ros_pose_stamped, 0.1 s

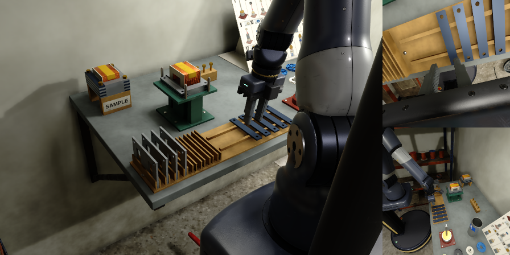R 375 -157 72, 5 9 -99, 0 -100 -9, 30. Base. Camera -153 405 566, 67 -47 -58, -56 -83 1
pose: {position: {x: 0.3746, y: -0.1572, z: 0.0715}, orientation: {x: -0.999, y: 0.002, z: -0.026, w: 0.044}}
gripper: {position: 0.0296}
base: {forward: 0.0000, left: 0.0000, turn_left: 0.000}

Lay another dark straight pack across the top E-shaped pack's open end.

pose: {position: {x: 0.3644, y: -0.1587, z: 0.0623}, orientation: {x: -1.000, y: -0.003, z: -0.016, w: 0.001}}
base: {forward: 0.0000, left: -0.0001, turn_left: 0.000}
